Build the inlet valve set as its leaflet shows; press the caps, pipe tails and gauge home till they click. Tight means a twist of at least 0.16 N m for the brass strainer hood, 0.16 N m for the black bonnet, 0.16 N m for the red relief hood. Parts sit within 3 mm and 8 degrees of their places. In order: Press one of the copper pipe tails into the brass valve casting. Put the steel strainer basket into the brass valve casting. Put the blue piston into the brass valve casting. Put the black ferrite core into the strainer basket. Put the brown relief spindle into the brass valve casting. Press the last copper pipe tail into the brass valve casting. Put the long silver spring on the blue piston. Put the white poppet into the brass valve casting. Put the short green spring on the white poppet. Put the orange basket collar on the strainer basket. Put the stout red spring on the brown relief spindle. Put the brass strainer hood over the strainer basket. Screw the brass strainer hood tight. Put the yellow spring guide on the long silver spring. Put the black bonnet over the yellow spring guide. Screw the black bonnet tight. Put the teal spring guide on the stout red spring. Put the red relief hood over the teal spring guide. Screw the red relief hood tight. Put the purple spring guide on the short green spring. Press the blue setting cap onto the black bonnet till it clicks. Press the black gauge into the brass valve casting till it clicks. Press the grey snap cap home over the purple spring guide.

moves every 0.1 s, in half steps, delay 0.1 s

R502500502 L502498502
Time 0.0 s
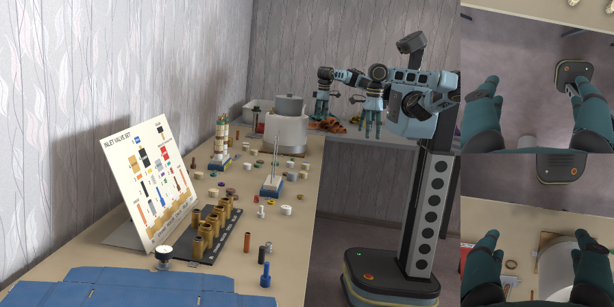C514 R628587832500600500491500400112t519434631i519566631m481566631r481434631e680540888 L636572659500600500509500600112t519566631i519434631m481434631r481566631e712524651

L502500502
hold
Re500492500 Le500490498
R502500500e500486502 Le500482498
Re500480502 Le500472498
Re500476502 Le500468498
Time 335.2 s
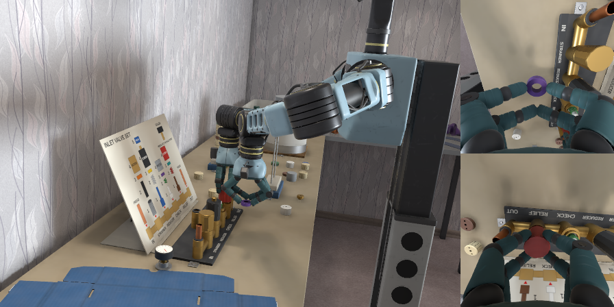C514 R503607571501600500485500401015t519484630i519516630m481516630r481484629e553556629 L517602526500600500403500523023t519519609i519480609m481493608r481507608e539526457

Ri503472484m503472485r503530482
Ri503472484m503472485r503530482
R502498502500500500500i503472484m503472485r503530482
Ri503472484m503472485r503530482
Ri503472484m503472485r503530482
Ri503472484m503472485r503530482
Rt499512495i502477488m502477489r502525487
R502500504500498502500t499505498i501491496m501491496r501510496 Lt500497498i500503500
R502500506500496502500t500499500i500501500m500501500r500499500
R502500506500494502500t500497500i500503500m500503500r500497500
Rt500495500i500504500m500504500r500495500
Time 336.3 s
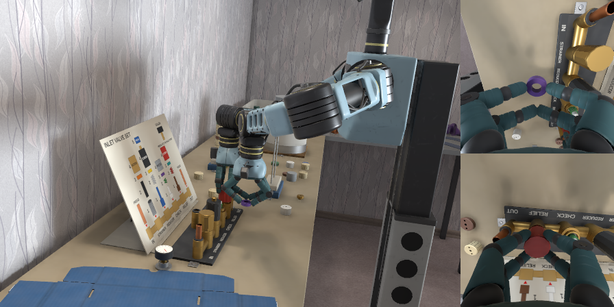C514 R503607571500600500486500401019t519483630i519518630m481518630r481482629e553556630 L517602526500600500403500523022t519518608i519479610m481493608r481507608e540526456

R502502504500494500500t499490501i500508501m500508501r500491501
R502500502500490500500t499491501i500509501m500509501r500491501
R502500502500452500500t500494501i500509501m500509501r500494501
R502498500500406500500i500504500m500504500
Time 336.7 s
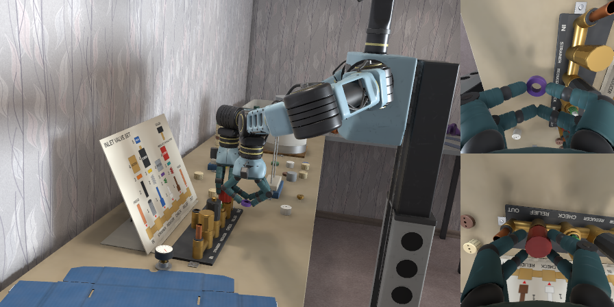C514 R503607572500600500491500400036t518474631i519526631m481525631r481474630e553556630 L517602526500600500403500523022t519518608i519479610m481493608r481507608e540526456

R502498502500368502500i500501500m500501500 Lt500499500i500504497
R502498502500350500500i500499500m500499500
R504498502500342500500
R502498502500340500500i500499500
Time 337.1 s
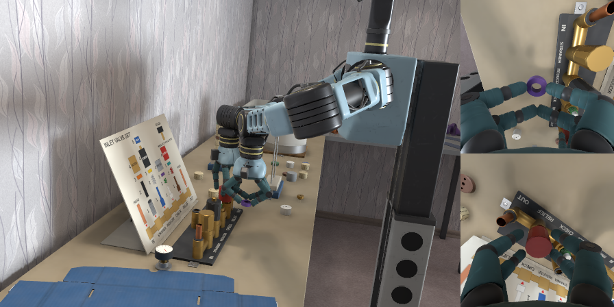C514 R503607572499600500555501416039t519472631i519528631m481528631r481473631e551552632 L517602526500600500403500523022t519518608i519480609m481493608r481507608e540526456

R504500502500340500500
R502500502500340500500
R502498500500338500500
R502498502500338500500
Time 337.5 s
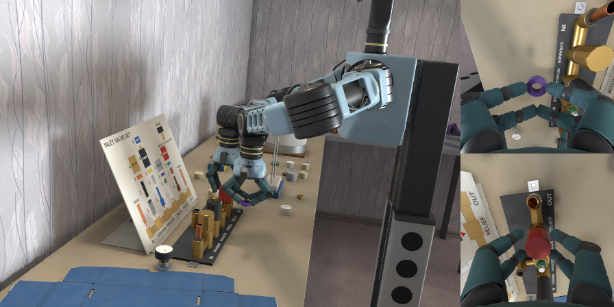C514 R503607572499600500599501487039t519472631i519528631m481527631r481473631e548547634 L517602526500600500403500523022t519518609i519480609m481493608r481507608e540526456

R502498502500338500500
R502498502500338500500e492482502
R502498502500338502500
R504498502500338500500
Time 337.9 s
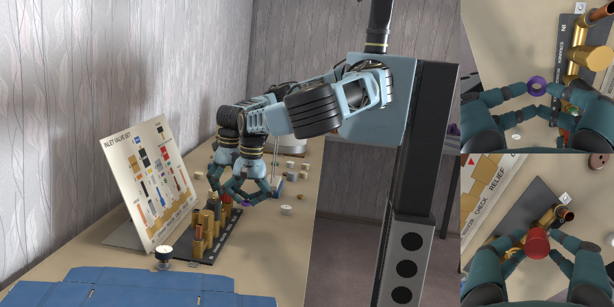C514 R503607572500600500573500568039t519472631i519528631m481527631r481473631e547544635 L517602526500600500403500523022t519518609i519480609m481493608r481507608e540526456

R504498502500338502500
R502498502502338500500
R502500502502338502500
R502500500500338500500
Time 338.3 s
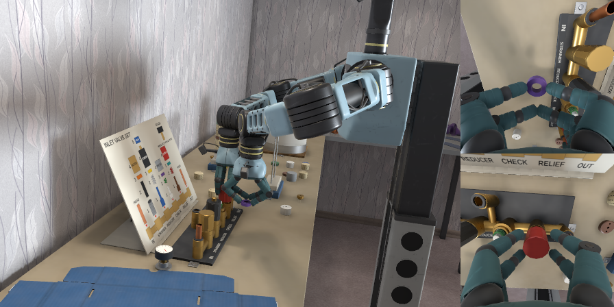C514 R503607572500600500495500600039t519472631i519528631m481527631r481473631e546540635 L517602526500600500403500523022t519518609i519480609m481493608r481507608e540526456

R502498500500338500500
R502498502500338500500
R502498502500338500500
R502498502500338500500
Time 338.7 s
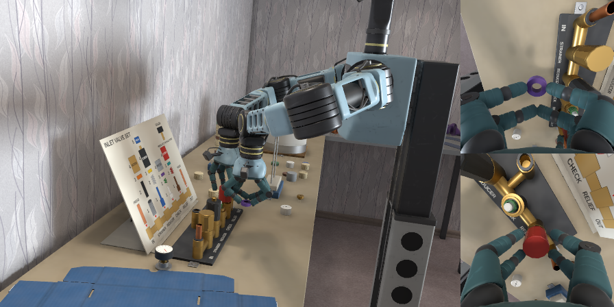C514 R503607572499600500420500560039t519472631i519528631m481527631r481473631e545537635 L517602526500600500403500523022t519518609i519480609m481493608r481507608e540526456

R504498502500338500500
R504498502500344500500
R502498502500382500500
R502500502500430500500
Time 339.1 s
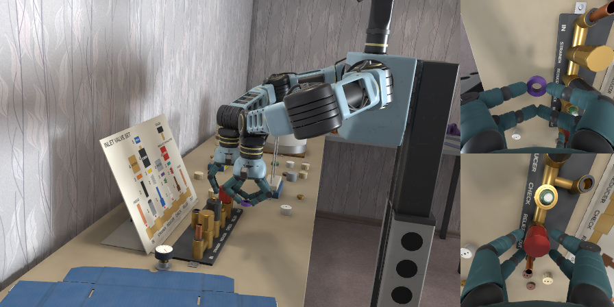C514 R503607572500600500402500479039t519472631i519528631m481527631r481473631e544535635 L517602526500600500403500523022t519518609i519480609m481493608r481507608e540526456

hold
hold
hold
hold
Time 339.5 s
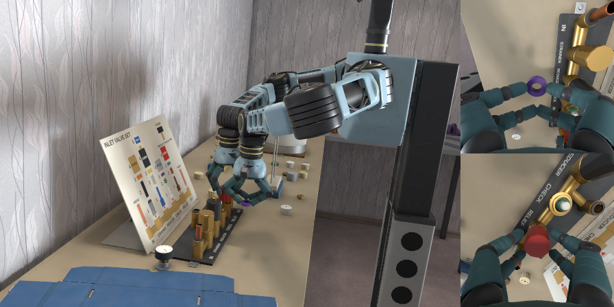C514 R503607572500600500409500459039t519472631i519528631m481527631r481473631e544535635 L517602526500600500403500523022t519518609i519480609m481493608r481507608e540526456

R504498500t500505500i500495500m500496500r500504500
R504498498500504500500t500504500i500497500m500497500r500502500
Rt500512497i500482495m500482495r500518496
R504498498500512500500t500504500i500496500m500496500r500503500
R504500500500548500500t500504501i500496501m500497501r500503501
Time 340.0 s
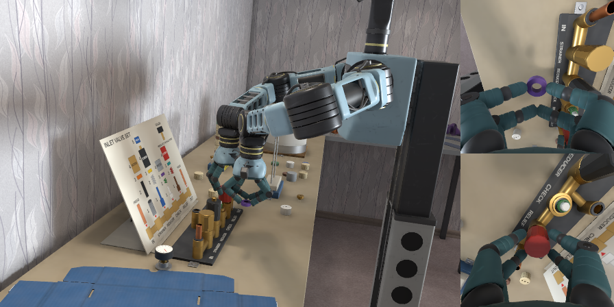C514 R503607571500600500408500461023t519480630i519520630m481519629r481481630e544535635 L517602526500600500403500523022t519518609i519480609m481493608r481507608e540526456

R504500500500590500500t500506498i500489497m500491497r500510497e504514498
R502500502500624500500t500524489i500465481m500465481r500535481
R502500502500640500500t499535476i500452459m500451459r500549459
R502498502500646500500t499531480i500455463m500454463r500546463
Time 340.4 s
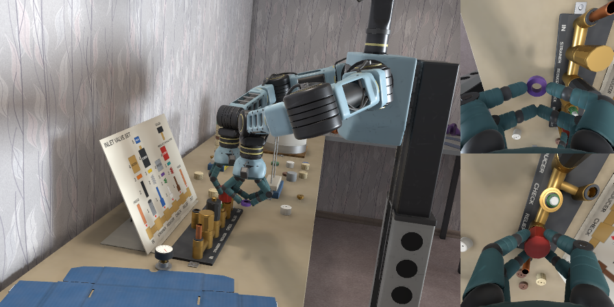C514 R503607571500600500400500506016t519484629i519516630m481517630r481483630e544537634 L517602526500600500403500523022t519518609i519480609m481493608r481507608e540526456

R502498502500648502500t499528483i500458467m500457467r500543467
R504496502500650502500t499526485i500460470m500459470r500541470
R502496502500650500500t499525486i500460471m500460471r500540471
R502496502500650500500i500461472m500460472r500540472
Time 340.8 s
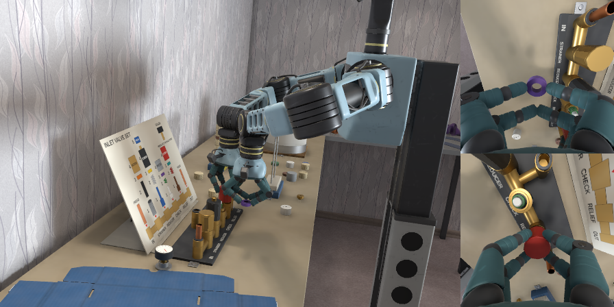C514 R503608571500600501434499575014t520485629i519515629m481516629r481484629e545539634 L517602526500600500403500523022t519518609i519480609m481493608r481507608e540526456

R504496502498650502500t498524487i500462473m500461473e506522498
R504496502500650502500r500539473
R502496502500650502500
R502496502500650502500
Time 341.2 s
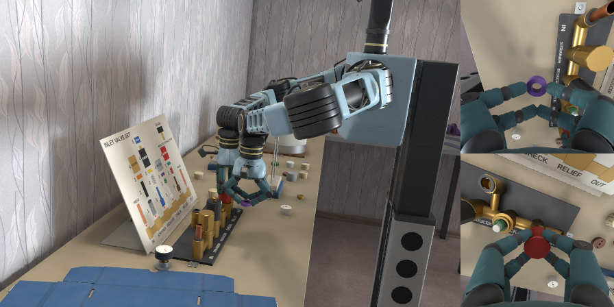C514 R503608571500600500509500600014t520485629i519515629m481516629r481484629e546542634 L517602526500600500403500523022t519518609i519480609m481493608r481507608e540526456

R502496502500650502500
R502496502500650502500
R502496502500648502500t499524487i500462474m500462474
R502496502500648502500
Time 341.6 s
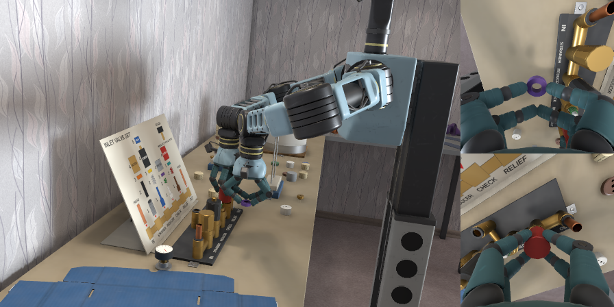C514 R503608571500600500578500562014t519485629i519515629m481516629r481484629e547545634 L517602526500600500403500523022t519518609i519480609m481493608r481507608e540526456

R502498502500650502500
R502498502500650502500
R502496502500650500500e514528490
R502496502500650500500t499523488i500463474r500538474
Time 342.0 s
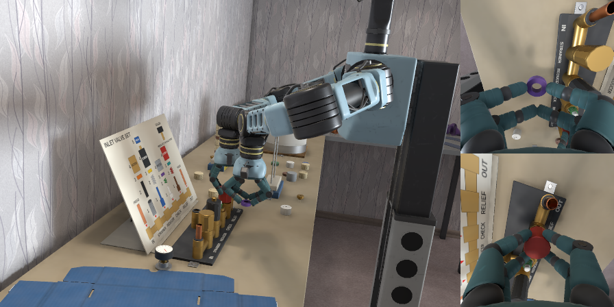C514 R503608571500600500599500487014t520485629i519515629m481516629r481484629e549548633 L517602526500600500403500523022t519518609i519480609m481493608r481507608e540526456

R502496502500650500500
R502496502500650502500
R502498502500650502500
R502496502500648500500
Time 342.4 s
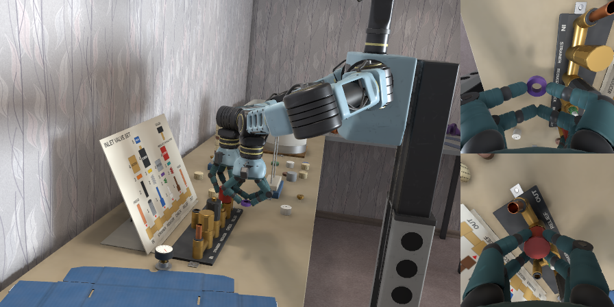C514 R503608571500600500559500420014t520485629i519515629m481516629r481484629e551553632 L517602526500600500403500523022t519518609i519480609m481493608r481507608e540526456

R502496502500642500500
R502496502500604500500
R502496502500562500500
hold
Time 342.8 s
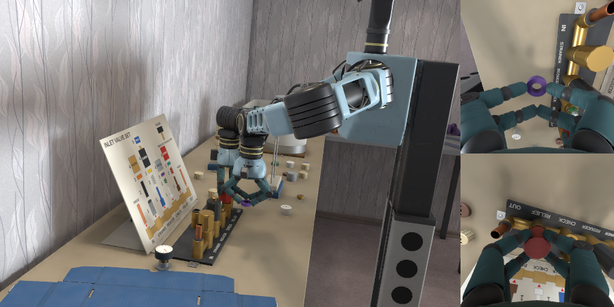C514 R503608571500600500494500400014t520485629i519515629m481516629r481484629e553556630 L517602526500600500403500523022t519518609i519480609m481493608r481507608e540526456

hold
hold
hold
R502496502500498500500t499517492i501470483m501470483r501531482
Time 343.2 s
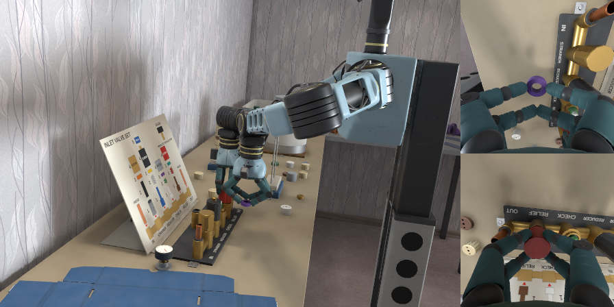C514 R503608571500600500487500401014t520485629i519515629m481516629r481484629e553556630 L517602526500600500403500523022t519518609i519480609m481493608r481507608e540526456

R502496502500496500500t499506498i500489496m500489496r500511496
Rt500499500i500501500m500501500r500499500
R502496502500494500500t500497500i500503500m500503500r500497500
R502498502500494500500t500496500i500504500m500505500r500496500
R502498502500486500500t499492501i500508500m500508500r500493500
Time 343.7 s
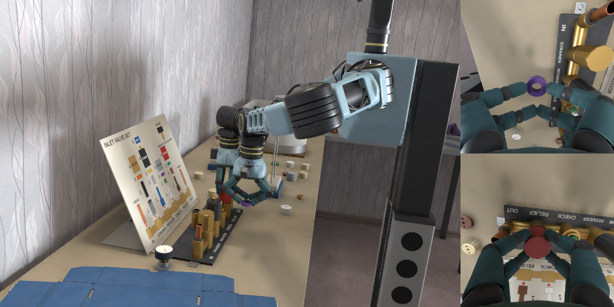C514 R503608571500600500490500401021t520482629i519519630m481519630r481481630e553556630 L517602526500600500403500523022t519518609i519480609m481493608r481507608e540526456

R504500502500450500500t499490502i500509501m500509501r500491501
R504500502500408500500t499493502i500508501m500506501r500494501
R504500502500376500500t499497501i500504501
R502498502500358500500i500501500
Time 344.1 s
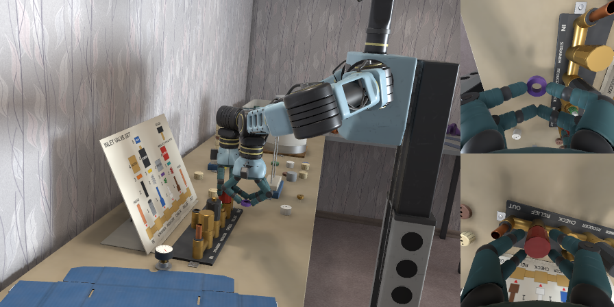C514 R503608571500600500519500402038t519473631i519527631m481527631r481473631e552554631 L517602526500600500403500523022t519518609i519480609m481493608r481507608e540526456

R502498502500352500500 Lt500499500i500504497
R502498502500350500500
R502498502500350500500
R502498502500350500500
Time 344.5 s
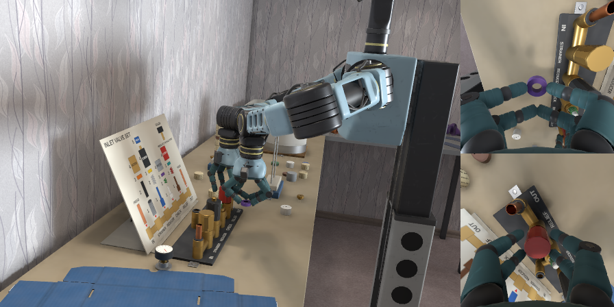C514 R503608571500600500583500444039t518473631i519527631m481527631r481473631e549549633 L517602526500600500403500523022t519519609i519481608m481493608r481507608e540526456

R502498502500348500500e490480502
R502498502500348500500
R504498502500348500500
R504498502500348500500
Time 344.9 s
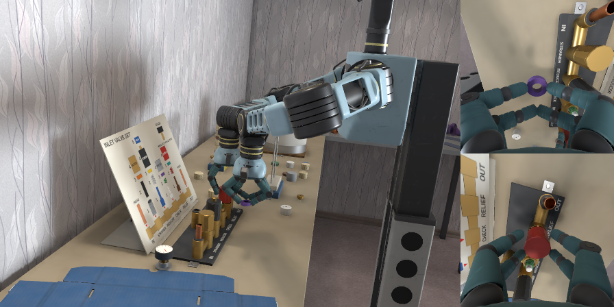C514 R503608571500600500597500522038t518473631i519527631m481527631r481473631e548546634 L517602526500600500403500523022t519519610i519481608m481493608r481507608e540526456

R504498502500348500500
R502498502500348500500
R502498502500350500500
R502498500500350500500 Lt500497498i500502499
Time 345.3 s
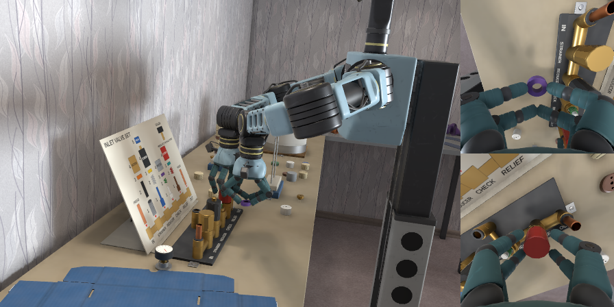C514 R503608571500600500550500587038t518473631i519527631m481527631r481473631e546542634 L517602526500600500403500523022t519519610i519481608m481493608r481507608e540526456

R502498500500350500500
R502500502500348500500
R502500502500348500500
R502498502500348500500
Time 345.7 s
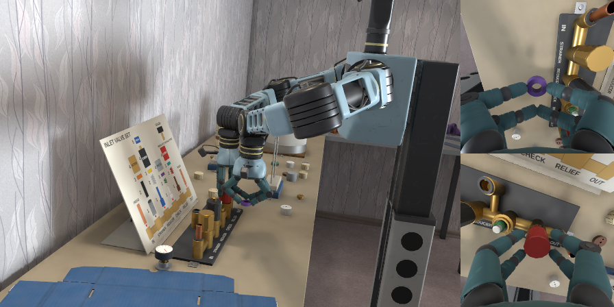C514 R503608571500600500472500596038t518473631i519527631m481527631r481473631e545539634 L517602526500600500403500523022t519518609i519480608m481493608r481507608e540526456

R502498502500348500500
R504498502500348498500e496492496
R502498502500348498500
R502500502500348498500
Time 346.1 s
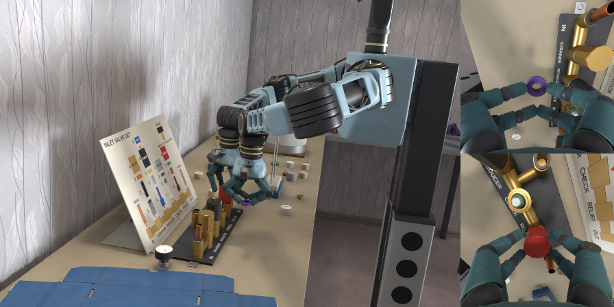C514 R503608571500600501411500545038t518473631i519527631m481527631r481473631e545537634 L517602526500600500403500523022t519518609i519480608m481493608r481507608e540526456

R502500502500350500500
R502498502500356500500
R502498502500394500500
R502498502500438500500
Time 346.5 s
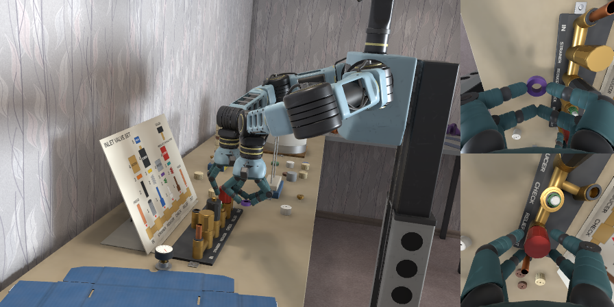C514 R503608571500600501405500468038t518473631i519527631m481527631r481473631e544535634 L517602526500600500403500523022t519518609i519480608m481493608r481507608e540526456

hold
hold
hold
hold
